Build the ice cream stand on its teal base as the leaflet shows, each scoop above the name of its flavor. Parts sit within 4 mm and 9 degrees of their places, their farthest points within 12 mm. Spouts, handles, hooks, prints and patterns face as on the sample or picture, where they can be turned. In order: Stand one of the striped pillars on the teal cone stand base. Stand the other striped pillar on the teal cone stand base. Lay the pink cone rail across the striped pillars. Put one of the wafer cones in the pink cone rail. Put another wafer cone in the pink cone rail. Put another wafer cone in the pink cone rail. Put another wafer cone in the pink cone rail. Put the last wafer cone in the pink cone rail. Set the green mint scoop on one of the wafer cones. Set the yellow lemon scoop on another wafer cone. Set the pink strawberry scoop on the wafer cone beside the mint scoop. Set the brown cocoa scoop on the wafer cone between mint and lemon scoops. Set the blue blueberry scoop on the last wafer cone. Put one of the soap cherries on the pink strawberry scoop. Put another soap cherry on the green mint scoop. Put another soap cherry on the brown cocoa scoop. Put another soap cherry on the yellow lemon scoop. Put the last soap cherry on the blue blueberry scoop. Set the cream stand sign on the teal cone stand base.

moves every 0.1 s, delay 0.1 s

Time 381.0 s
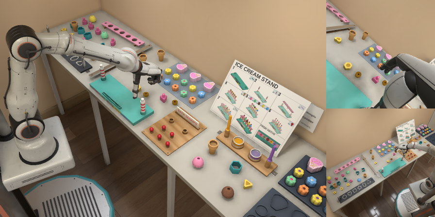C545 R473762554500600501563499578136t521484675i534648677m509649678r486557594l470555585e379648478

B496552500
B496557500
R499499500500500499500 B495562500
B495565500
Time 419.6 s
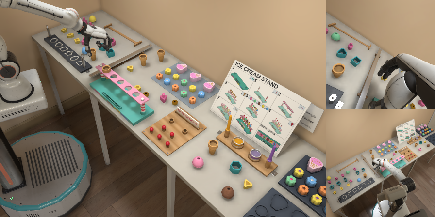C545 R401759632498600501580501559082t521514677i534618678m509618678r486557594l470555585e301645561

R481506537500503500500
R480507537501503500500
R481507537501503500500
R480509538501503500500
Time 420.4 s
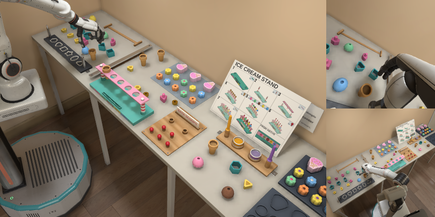C545 R385767663500600499585500552082t521514677i534618678m509618678r486557594l470555585e310645571

hold
hold
hold
hold
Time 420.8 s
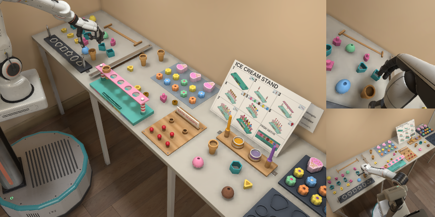C545 R385768665500600499585500552082t521514677i534618678m509618678r486557594l470555585e311646573

hold
hold
R501499498
hold
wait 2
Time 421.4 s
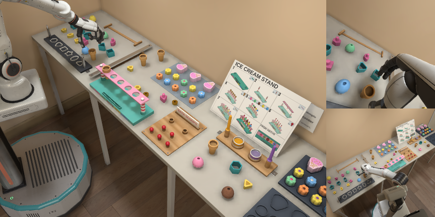C545 R385768665500600500585500552082t521514677i534618678m509618678r486557594l470555585e311646573

R498509500t501503500i500496500m500495500
R497519500501500500500i500495500
R498526500t500503500i500495500m500495500
R499527500t500504500i500495500m500495500
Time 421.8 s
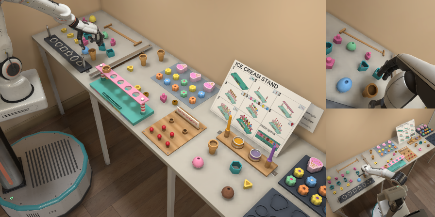C545 R384774665500600500585500552075t521517677i534614678m509613678r486557594l470555585e312646575

R499522499i500495500m500495500
R500514499t500504500i500495500m500495500
R500506499t500504500i500495500m500495500
Rt500505500i500495500m500495500
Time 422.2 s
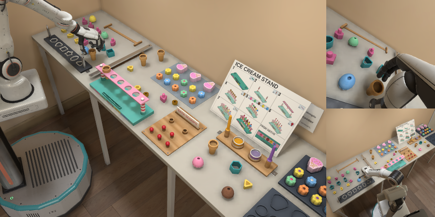C545 R384783665500600500585500552065t521521677i534608678m508607678r486557594l470555585e316648581

Rt500505500i500495500m500495500
Rt500505500i500495500m500495500
R500499499t500505500i500495500m500495500
Rt500506500i500495500m500495500
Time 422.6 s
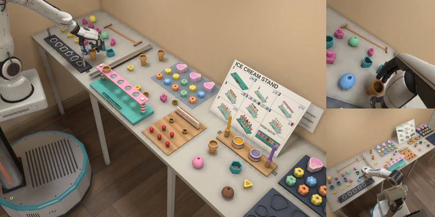C545 R384783665500600500585500552052t522527677i534601678m508601678r486557594l470555585e316648581

Rt500506500i500495500m501495500
Rt500506500i500495500m501495500
Rt500506500i500494500m500494500
Rt500502500i500499500m500494500
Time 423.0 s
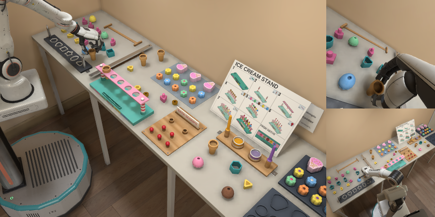C545 R384783665500600500585500552040t522534677i534596678m509594678r486557594l470555585e316648581

Rt500504499i500498499m500499499
Rt500510498i499496499m500498499r500500498l500501498
Rt501514497i499494499m499496498r500500496l501500496
Rt501511498r500500496l501501496
Rr500500496l501501496
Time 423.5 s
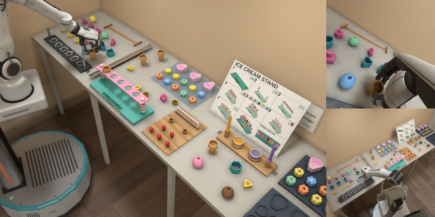C545 R384783665500600500585500552037t521535677i534595678m509593678r486557592l470556582e316648581

Rr500500496l501501496
R500498499r500501496
R500489499t501511498r500501496l500501497
R501478498i499493498r500501496l500501497
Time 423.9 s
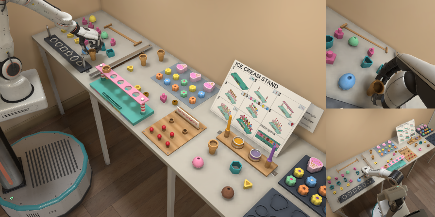C545 R384782665500600500586500552037t521535677i534595679m508593678r486557586l470557577e315648580

R503465494t501512497m500495498r500501496l500501497
R506455488t501513497i499492498m500494498r500501496l500501497
R510453479500499500500t501514497r500501497
R514457471500498501500r499502498l500501499
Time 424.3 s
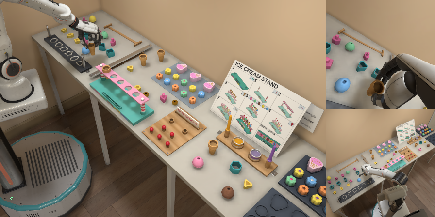C545 R386769663500600501586499552037t521535677i534595678m508592678r486558581l469558574e310646572

R519465463500497501500
R523472458500497500500
R525479454500498500500
R525485452500498500500
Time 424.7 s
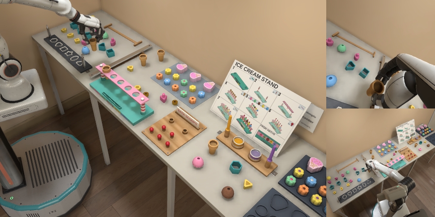C545 R394753648500600502584499555037t521535677i534595678m509592678r485560580l469559572e301645560

R525488451499497500500
R525489452499497500500
R526489452499497500500
R526490452499497500500
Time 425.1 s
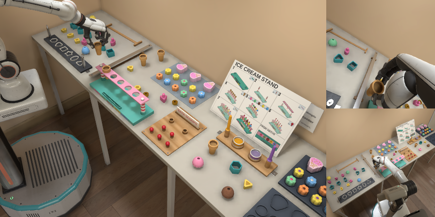C545 R405747627499600503581499558037t521535677i534595678m509592678r485560580l469559572e296645558

R526490452499497500500
R525491452499497500500
R525494452499497500500
R525499453499497500500
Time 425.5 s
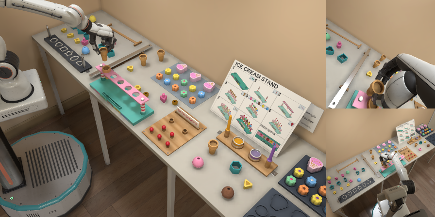C545 R416743607499600503578499562037t521535677i534595678m509592678r485560580l469559572e299645561

R524509455499497500500
R520518462499498500500
R512522476
R504519491
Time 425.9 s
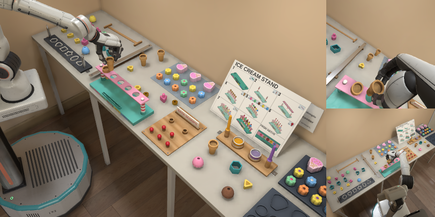C545 R427746588498600503576499565037t521535677i534595678m509592678r485560580l469559572e310645561

R500512498
R500503500499500499500
R499499500
hold
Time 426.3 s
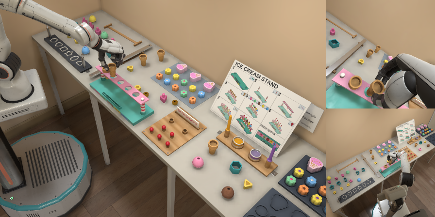C545 R428752585498600503576499565037t521535677i534595678m509592678r485560580l469559572e314645561

hold
hold
R499500501
hold
R499499501
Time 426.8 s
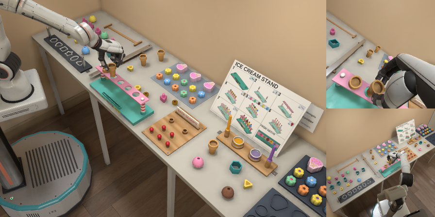C545 R428752585499600503576499565037t521535677i534595678m509592678r485560580l469559572e313645561

hold
hold
hold
R500507501
R500514501
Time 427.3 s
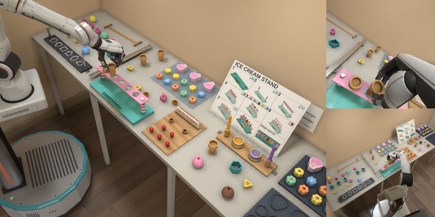C545 R428752586499600503576499565037t521535677i534595678m509592678r485560580l469559572e313645561

R500520501
R500521500
R500520500
R499516500
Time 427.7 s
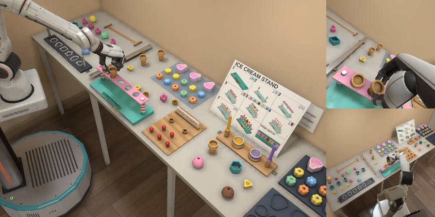C545 R428760586498600503576500565037t521535677i534595678m509592678r485560580l469559572e317646561

R499511500
R500507500
hold
R499500500
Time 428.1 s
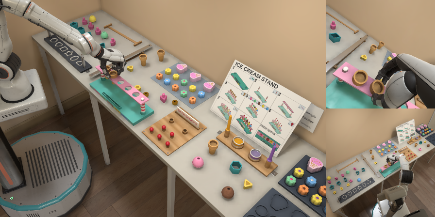C545 R428766586499600503576499565037t521535677i534595678m509592678r485560580l469559572e321647561

hold
hold
Rt500510498i499494498m500496498r500501499
Rt500503500i500498500m500499500
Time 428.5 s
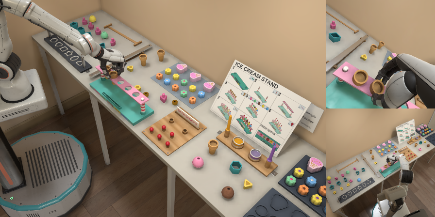C545 R428766586499600503576499565037t521535677i534595678m509592678r485560580l469559572e321647561

Rt500499500i500501500m500501500r500499500
Rt500499500i500501500m500501500r500499500
Rt500499500i500502500m500502500
Rt500498500i500502500m500503500
Rt500495500i500506500m500507500r500500502l500499502
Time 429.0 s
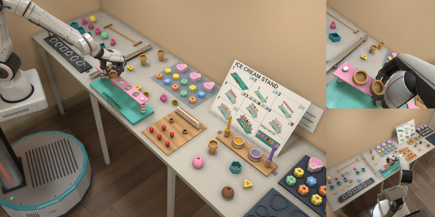C545 R428766586499600503576499565041t521533677i534597678m509595678r486559580l469559572e321647561

Rt500490500i500510500m500512500r500497504l500500504
Rt500487500i500514500m500516500r500498508l501498504
Rt500485500i500515500m500516500r500499506l502496505
Rt500491500r500500504l501497505
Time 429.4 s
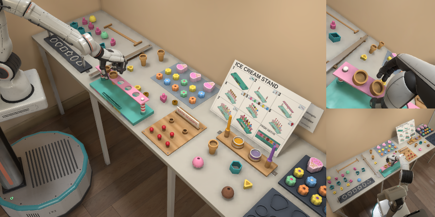C545 R428766586499600503576499565068t521521677i534610678m509610678r486557586l469557577e321647561

Rr500500503
Rr500500503l501500503
Rr500500503l501500503
R499497499r500500503
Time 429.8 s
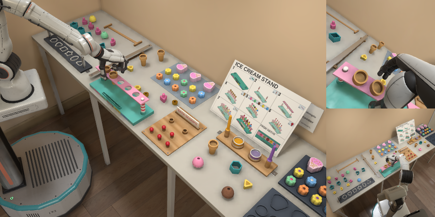C545 R428766586499600503576499565082t521514677i534617678m509618678r486557591l470555582e321647561

R499490499r500500503l500500502
R500482500
R502475504
R505471510
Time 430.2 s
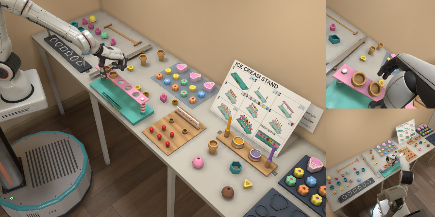C545 R429760586499600503576499565082t521514677i534617678m509618678r486557594l470555584e318646561

R513476523
R522485537499500500500
R526497544
R526504545500499499500
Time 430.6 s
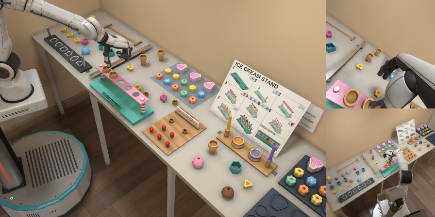C545 R436752599498600501576500565082t521514677i534617678m509618678r486557594l470555584e319646563

R527509546
R527511546
R526512544
R526512544500500498500
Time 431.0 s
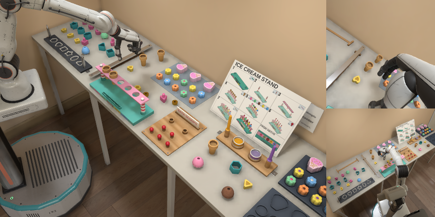C545 R448756619498600501575501566082t521514677i534617678m509618678r486557594l470555584e333650568

R526513544
R525513544
R524514542
R522515538
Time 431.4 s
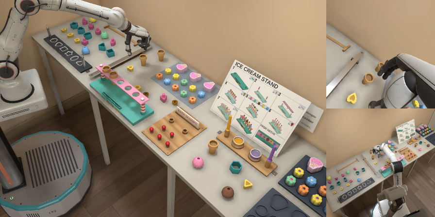C545 R459762638498600499575502566082t521514677i534617678m509618678r486557594l470555584e347658577

R517514528501500498500
R510511517
R504505507
hold
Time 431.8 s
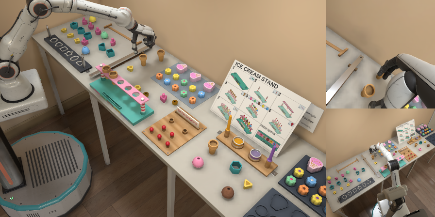C545 R466768650499600499575501566082t521514677i534618678m509618678r486557594l470555584e356666585

hold
hold
hold
hold
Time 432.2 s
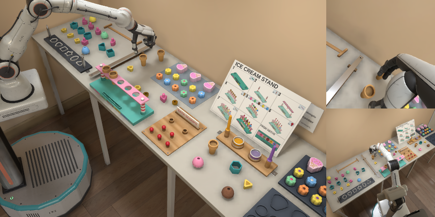C545 R466768650500600500575500566082t521514677i534618678m509618678r486557594l470555584e356666585

R500499498
hold
hold
hold
R499505500t501504500i500496500m500495500
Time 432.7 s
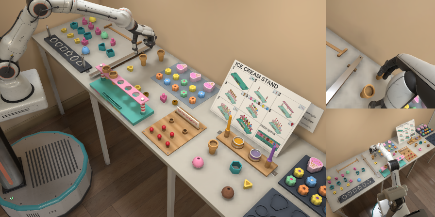C545 R466768649500600500575500566082t521514677i534618678m509618678r486557594l470555584e356666585

R498512500
R498519501t500504500i500495500m500495500
R498522501t500504500i500495500m500495500
R498522500i500494500m500495500
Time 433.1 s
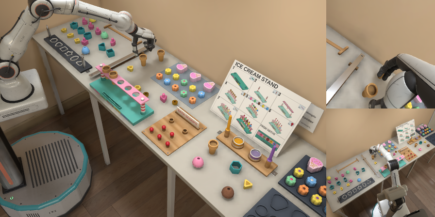C545 R465774650500600500575500566073t521519677i534613678m509612678r486557594l470555584e357668585

R499518500500501499500t500504500i500494500m500495500
R499513499t500504500i500494500m500495500
R499508499t500505500i500494500m500495500
R500503499t500505500i500493500m500495500
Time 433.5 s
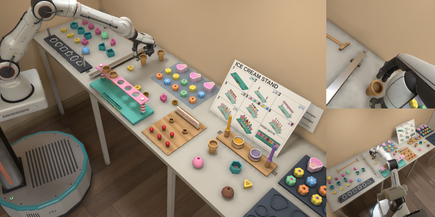C545 R465782650500600500575500566060t522523677i534605678m509605678r486557594l470555584e359670587

Rt500505500i500493500m500495500
Rt500505500i500493500m500495500
Rt500506500i500493500m500495500
Rt500506500i500493500m500495500
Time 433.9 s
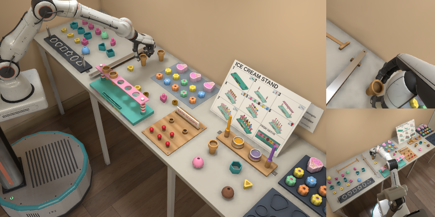C545 R465783650501600500575500566046t522530677i534596679m509599678r486557594l470555584e360670587

Rt500506500i500493500m500495500
Rt500501499i500498499m500495500
R499500499m500495500
Ri499499499m500494500
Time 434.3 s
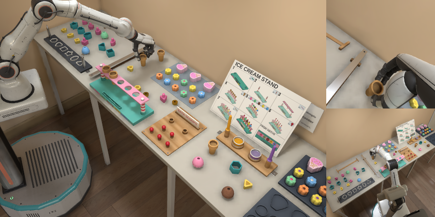C545 R465783650501600500575500566040t521531677i534593679m508592678r486557594l470555584e360670587

Rm500498500
Rt500507499i499496499m500499499r500500499
Rt500512498i499494498m500497498r500500496l501501497
Rl501501496
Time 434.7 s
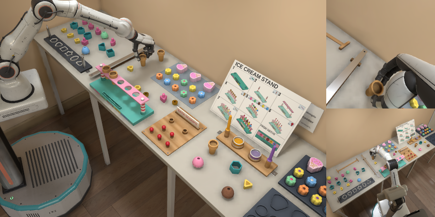C545 R465783650501600500575500566039t521532676i534593678m508590678r486557593l470555584e360670587

Rr500500496
R499497500r500500496l501501496
R499490499r500500496
R499480498m500496498r500501496l501501497
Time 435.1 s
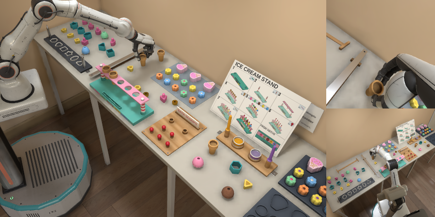C545 R465782650500600500575500566038t521532676i534592678m508590678r486557588l470556579e360670587

R497467492t501511498r500501496l500501497
R494459484t501512498i499494499r500501496l500501497
R490459473t501513498i499493499m500495499r499501496l500501497
R488465465t501514498l500501497
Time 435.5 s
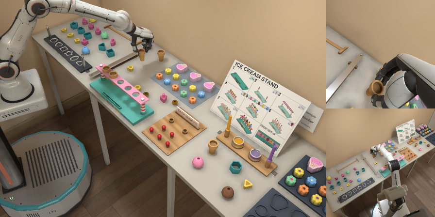C545 R463768645501600500576499566037t521533676i534593678m509590678r486558583l470558575e354665583

R486472459t501513498i499492498m500494498r499502498
R484478455r500502498l500501499
R483483453
R483486452
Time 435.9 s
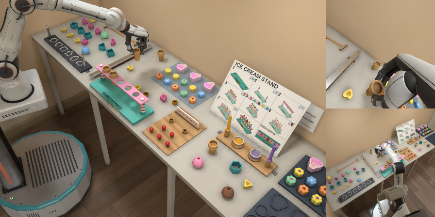C545 R457757627502600501576498565037t521533677i534593678m509590678r486560580l469559572e344656574

R483487450
R483488450
R483489451
R483489451
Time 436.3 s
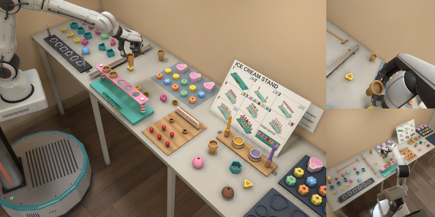C545 R450751606502600501576498566037t521533677i534593678m509590678r486560580l469559572e334650567

R482490450
R482492450498500501500
R483497452
R485501457
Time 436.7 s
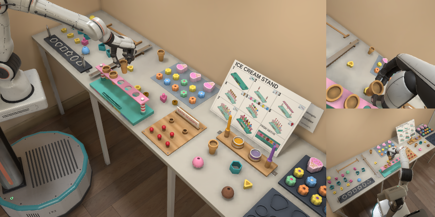C545 R443747585502600500576498565037t521533677i534593678m509590678r486560580l469559572e325647561

R489508471
R494511484
R498509493
hold
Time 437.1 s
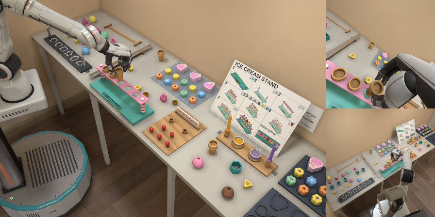C545 R440751574501600500576499566037t521533677i534593678m509590678r486560580l469559572e322647559

hold
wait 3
R499499500
hold
hold
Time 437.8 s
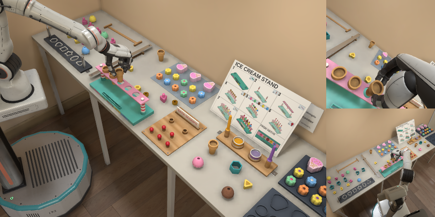C545 R440751574501600499576500566037t521533677i534593678m509590678r486560580l469559572e323647559

R499506500501500501500
R500513500502500501500
R501519500
R500522500
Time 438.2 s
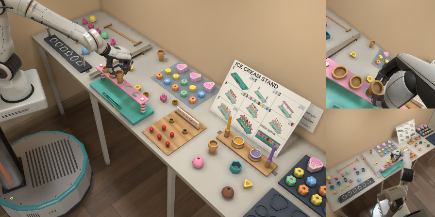C545 R440755574500600501576500566037t521533677i534593678m509590678r486560580l469559572e325648559

R499521500
R499517500
R499512500
R499508500
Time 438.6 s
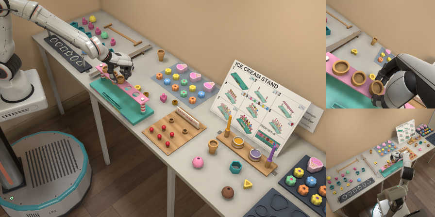C545 R440764574500600501576500566037t521533677i534593678m509590678r486560580l469559572e329649558

R499503500
hold
hold
R499499500t500510498i500495498m500496498r500501499
Rt500503500i500498500m500499500
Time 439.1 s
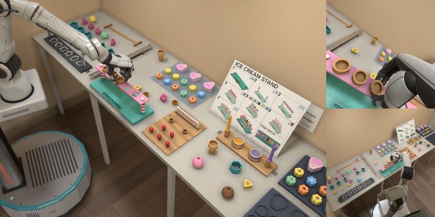C545 R440766574500600501576500566037t521533677i534593678m509590678r486560580l469559572e330649558

Rt500499500i500501500m500501500r500499500
Rt500499500i499501500m500501500r500499500
Rt500498500i499502500m500502500
Rt500498500i500502500m500502500
